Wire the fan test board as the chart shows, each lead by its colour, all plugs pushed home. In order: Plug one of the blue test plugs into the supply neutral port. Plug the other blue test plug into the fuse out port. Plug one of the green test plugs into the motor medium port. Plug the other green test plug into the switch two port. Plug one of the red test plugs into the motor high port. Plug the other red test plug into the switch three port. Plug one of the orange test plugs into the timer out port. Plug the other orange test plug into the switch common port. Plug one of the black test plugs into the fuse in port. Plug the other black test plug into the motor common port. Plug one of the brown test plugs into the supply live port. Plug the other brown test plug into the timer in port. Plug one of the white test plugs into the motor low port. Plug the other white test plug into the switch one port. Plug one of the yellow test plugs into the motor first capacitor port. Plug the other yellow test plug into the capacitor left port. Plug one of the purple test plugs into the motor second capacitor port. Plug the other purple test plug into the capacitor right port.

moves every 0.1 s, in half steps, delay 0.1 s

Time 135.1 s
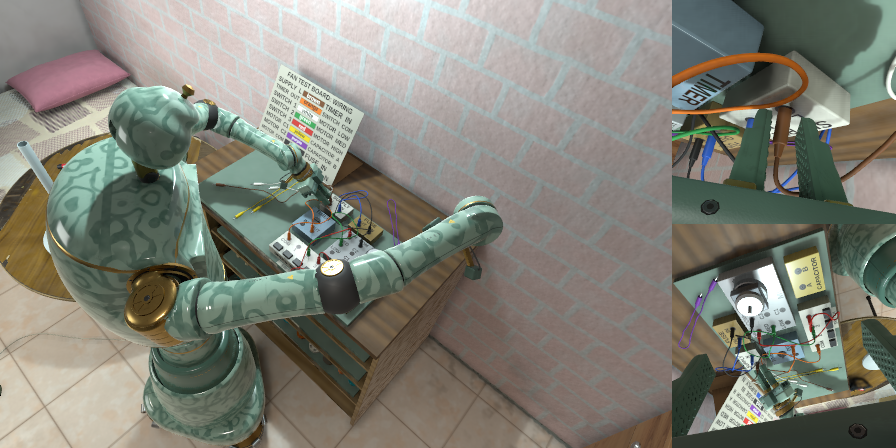C550 R559698395474592529426500432110e510658347 L511774503563577488519500598019e411712530

L471422507504498517500
L467412505505498528500
L450426511507498540500
L426454516507498549500
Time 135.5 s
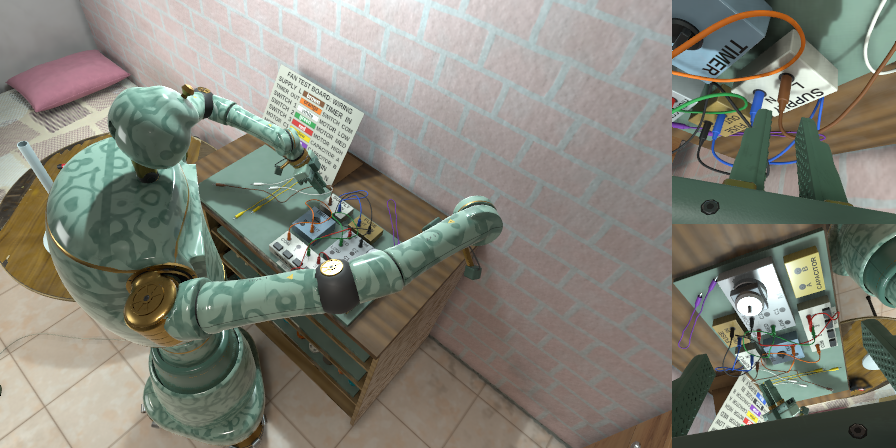C550 R559698395474592529426500432110e510658347 L505760505554584491517500599019e409703534

L399490522508498553500
L382516527509496556500
L370530529510496559500
L367532530510496559500
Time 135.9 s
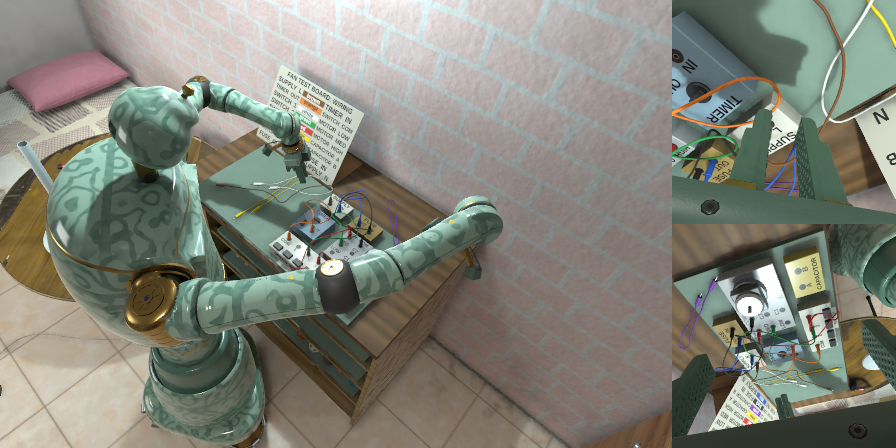C550 R559698395474592529426500432110e510658347 L486756509521598497515500599019e408696536

L367530530507496560500
L365528531507496560500
L365528531507496560500
L367526530507496560500
